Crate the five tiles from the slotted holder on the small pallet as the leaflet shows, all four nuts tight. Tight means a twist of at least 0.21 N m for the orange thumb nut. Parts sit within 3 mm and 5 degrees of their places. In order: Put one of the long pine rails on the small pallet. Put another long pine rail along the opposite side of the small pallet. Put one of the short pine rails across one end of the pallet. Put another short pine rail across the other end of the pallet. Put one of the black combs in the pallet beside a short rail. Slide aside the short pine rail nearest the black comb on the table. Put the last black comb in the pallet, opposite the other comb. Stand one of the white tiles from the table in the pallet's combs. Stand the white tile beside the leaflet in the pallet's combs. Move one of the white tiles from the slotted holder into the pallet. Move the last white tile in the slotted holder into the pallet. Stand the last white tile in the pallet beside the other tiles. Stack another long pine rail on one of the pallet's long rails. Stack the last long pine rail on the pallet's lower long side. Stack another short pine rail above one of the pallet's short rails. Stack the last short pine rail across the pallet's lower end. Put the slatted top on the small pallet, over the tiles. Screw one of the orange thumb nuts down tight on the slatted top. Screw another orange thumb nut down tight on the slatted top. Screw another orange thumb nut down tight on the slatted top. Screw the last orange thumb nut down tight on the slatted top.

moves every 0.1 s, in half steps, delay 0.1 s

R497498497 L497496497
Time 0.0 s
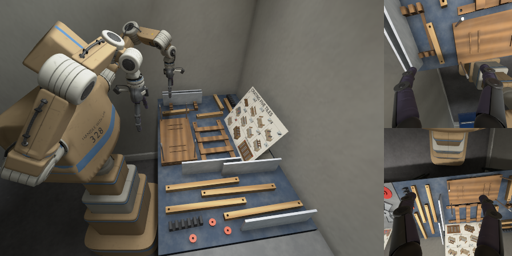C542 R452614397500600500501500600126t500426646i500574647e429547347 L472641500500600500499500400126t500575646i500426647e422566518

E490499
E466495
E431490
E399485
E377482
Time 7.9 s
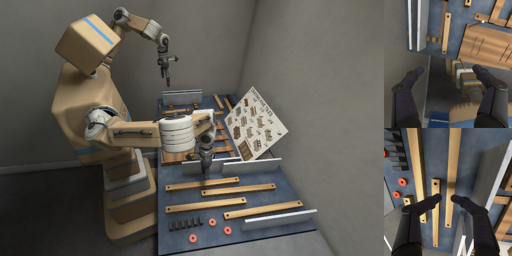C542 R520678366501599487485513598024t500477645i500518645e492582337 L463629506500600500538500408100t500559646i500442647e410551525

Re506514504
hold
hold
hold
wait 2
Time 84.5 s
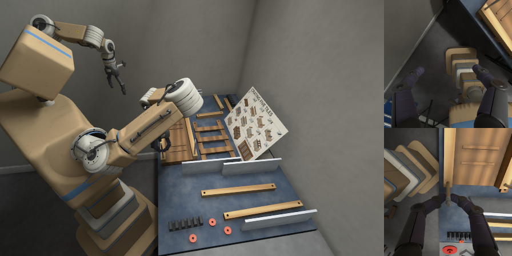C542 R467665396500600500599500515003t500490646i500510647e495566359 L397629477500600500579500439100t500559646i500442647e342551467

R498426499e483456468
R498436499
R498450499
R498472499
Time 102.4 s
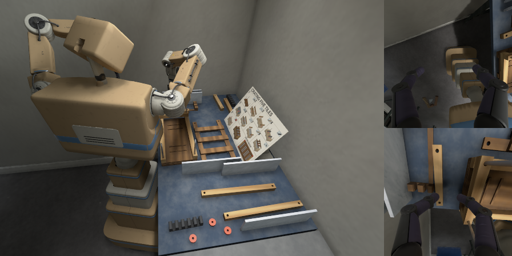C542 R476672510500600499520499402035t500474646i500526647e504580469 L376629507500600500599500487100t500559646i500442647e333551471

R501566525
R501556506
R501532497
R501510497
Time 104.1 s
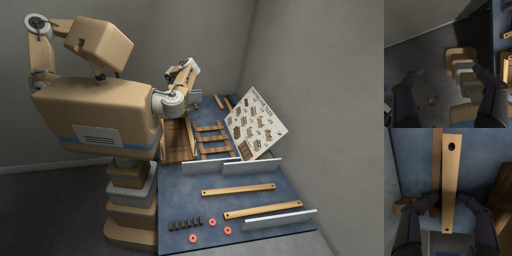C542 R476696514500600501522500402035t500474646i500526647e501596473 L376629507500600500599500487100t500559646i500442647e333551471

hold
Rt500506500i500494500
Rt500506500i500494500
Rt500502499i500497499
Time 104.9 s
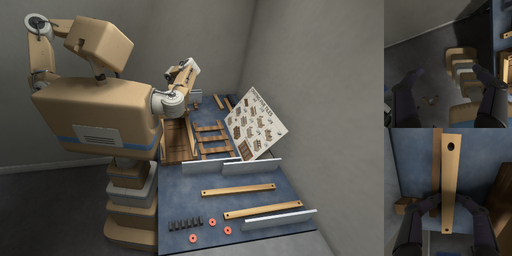C542 R476696514500600501522501402019t500482645i500518646e501596473 L376629507500600500599500487100t500559646i500442647e333551471

Rt500527487i500462478
Rt500526487
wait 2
R501488497
R501476497
R499460498
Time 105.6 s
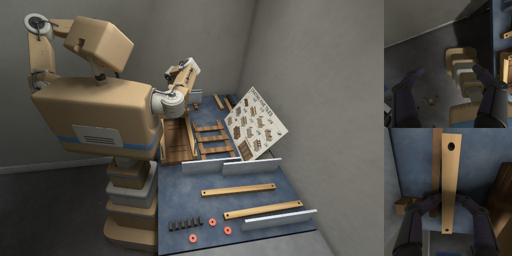C542 R476695514500600501522501402019t500483645i500518646e501595473 L376629507500600500599500487100t500559646i500442647e333551471

R498446497
R500428496
R500418496
R501414497
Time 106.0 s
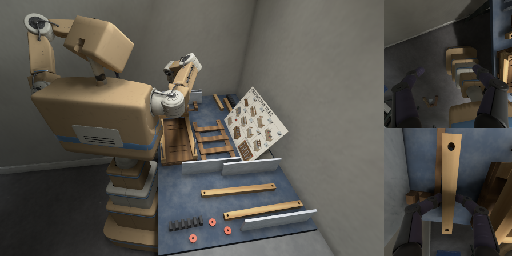C542 R476683514500600501522501402019t500483645i500518646e503586471 L376629507500600500599500487100t500559646i500442647e333551471

R501412497
R501414497
R499414498
R499414498
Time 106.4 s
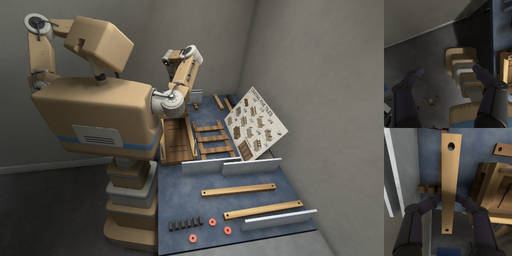C542 R476666514500600501522501402019t500483645i500518646e503576468 L376629507500600500599500487100t500559646i500442647e333551471

R498416497
R500430496
R500450496
R501472497
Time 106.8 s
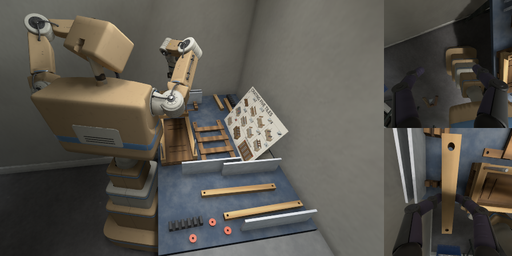C542 R476651514500600501522501402019t500483645i500518646e500568465 L376629507500600500599500487100t500559646i500442647e333551471

hold
hold
hold
hold
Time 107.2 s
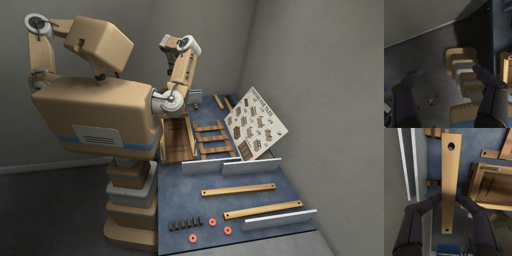C542 R476649514500600501522501402019t500483645i500518646e500568465 L376629507500600500599500487100t500559646i500442647e333551471

hold
R500498496
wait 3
B493500495
B480499486
B465499476
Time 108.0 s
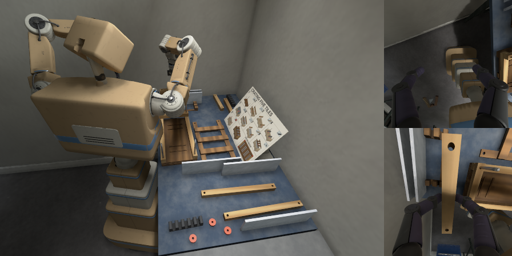C542 R478649511500600500520500402019t500483645i500518646e501568460 L377630506500600499599500485100t500559646i500442647e334551469

B453499468
B444499461
B438499456
B435499454
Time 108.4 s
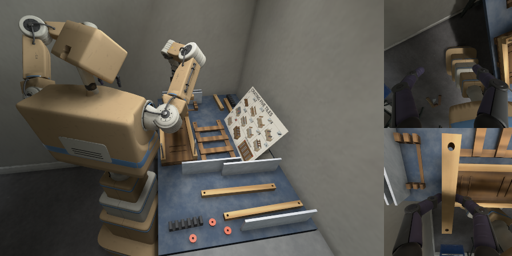C542 R485649481500600501510501401019t500483645i500518646e503568429 L385629486500600500597500475100t500559646i500442647e338551455

B437499456
B443499460
B454499467
B467499476
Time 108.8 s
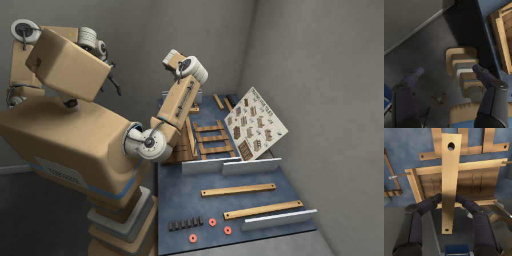C542 R490648449500600501499501400019t500483645i500518646e502568396 L391629466500600500593500464100t500559646i500442647e342551441

B482499487
hold
R500498500
hold
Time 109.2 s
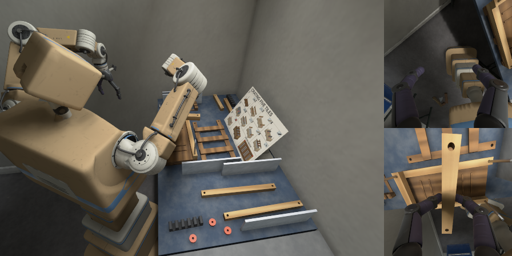C542 R491649444500600500496500400019t500483645i500518646e501568390 L392629463500600500593500462100t500559646i500442647e343551438

hold
hold
hold
hold
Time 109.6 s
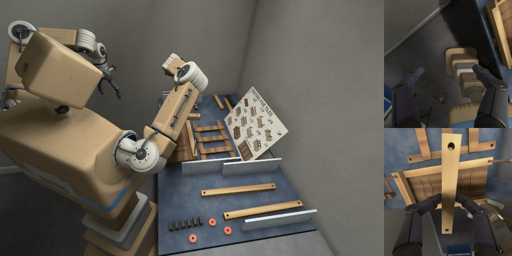C542 R491649443500600501496501400019t500483645i500518646e502568389 L392629462500600500593500462100t500559646i500442647e342551438

hold
hold
hold
R498496470500496500500e514488483
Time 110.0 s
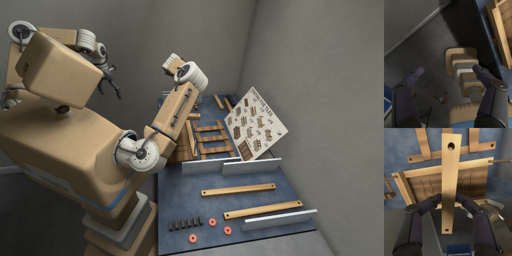C542 R491649443500600501496501400019t500483645i500518646e502568389 L392629462500600500593500462100t500559646i500442647e342551438

R496496441500492500500e536478462
R494496403500488500500e560478441
R490496380499486501500e569484431
R489498364499482501500e569490422
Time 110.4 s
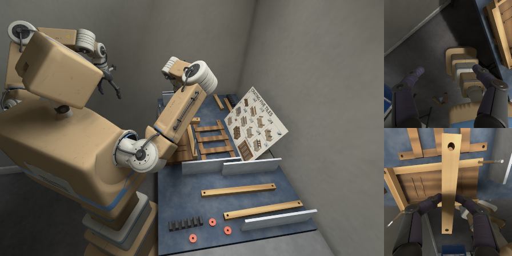C542 R490649426501600501504501400019t500483645i500518646e513563378 L392629462500600500593500462100t500559646i500442647e342551438

R489498370499482501500e558494425
R492498390499486501500
R494496419497490500500
R495498456496494502500
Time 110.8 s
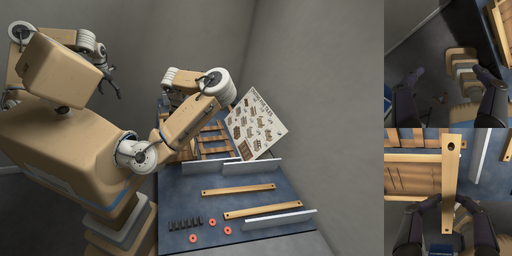C542 R489649404500600502514502401019t500483645i500518646e523562364 L392629462500600500593500462100t500559646i500442647e342551438

hold
hold
hold
hold
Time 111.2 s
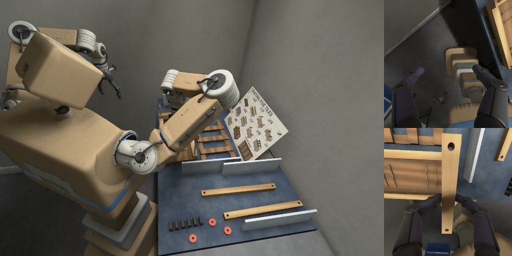C542 R488649402499600500515500401019t500483645i500518646e523563363 L392629462500600500593500462100t500559646i500442647e342551438

R497508497499500499500
R494518497
R496516499499500499500
hold
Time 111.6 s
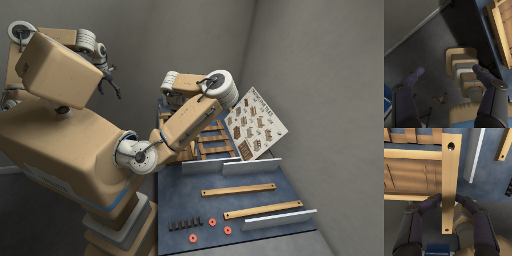C542 R488652402500600499515499401019t500483645i500518646e523564365 L392629462500600500593500462100t500559646i500442647e342551438

hold
hold
R497498497
hold
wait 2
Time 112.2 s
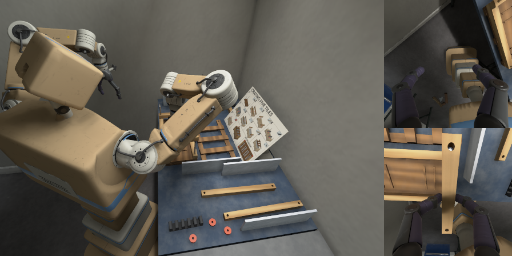C542 R488652402500600499515499401019t500483645i500518646e523564366 L392629462500600500593500462100t500559646i500442647e342551438

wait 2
R499500499
R499504499
R499506499
R499508499
R499508499
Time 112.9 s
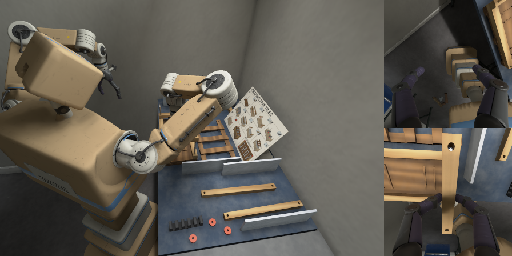C542 R488653402500600499515499401019t500483645i500518646e523565366 L392629462500600500593500462100t500559646i500442647e342551438

R499508499
R497508497
R497508497
R497508497
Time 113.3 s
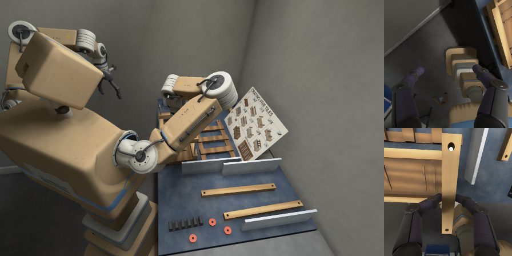C542 R488656402500600499515499401019t500483645i500518646e523566367 L392629462500600500593500462100t500559646i500442647e342551438

R499508499
R499510499
R499508499
R500508497
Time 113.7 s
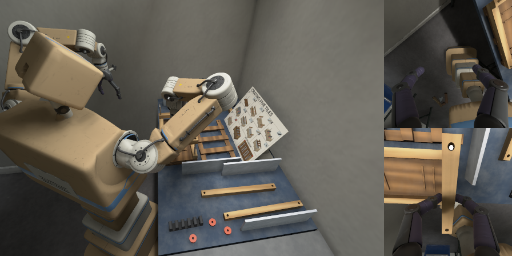C542 R488658403500600499515499401019t500483645i500518646e524568369 L392629462500600500593500462100t500559646i500442647e342551438

R500508497
R497508497
R497508497
R499506499
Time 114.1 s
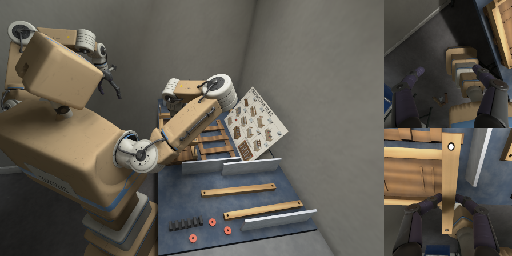C542 R488660402500600499515499401019t500483645i500518646e524569369 L392629462500600500593500462100t500559646i500442647e342551438

R499502499
Rt500525488i500461477
hold
hold
R499502499t500520491i500468483
